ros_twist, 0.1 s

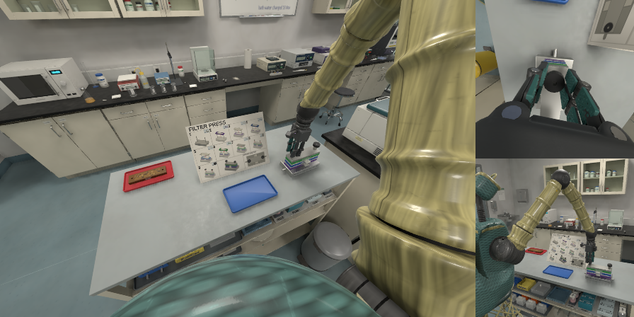R 656 -445 148, 0 1 -100, 100 -1 0, 33. Base. Head -14 44. Camera 129 -20 686, 70 -17 -69, -24 -97 0

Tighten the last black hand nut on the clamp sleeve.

twist: {linear: {x: 0.004, y: 0.000, z: -0.001}, angular: {x: 0.00, y: 0.07, z: -2.08}}
gripper: {position: 0.024}
cmd_vel: {linear: {x: 0.000, y: 0.000}, angular: {z: 0.00}}
head: {pan: 0.00, tilt: 0.00}
